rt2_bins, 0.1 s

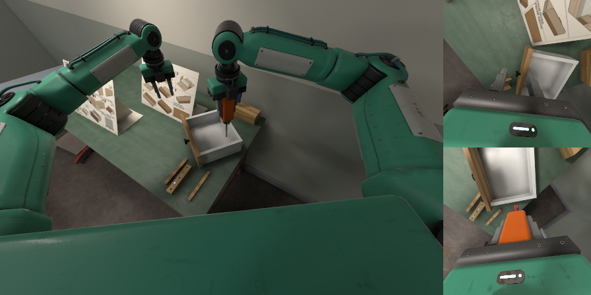R 529 -63 312, 1 -1 -100, 31 -95 1, 42. L 696 179 279, -1 3 -100, 31 -95 -3, 44. Base. Head -6 55. Camera 128 -7 671, 56 -6 -83, -10 -100 0

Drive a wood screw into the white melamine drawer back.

0 113 142 128 128 129 147 180 128 128 128 128 128 128 154 128 128 128 128 128
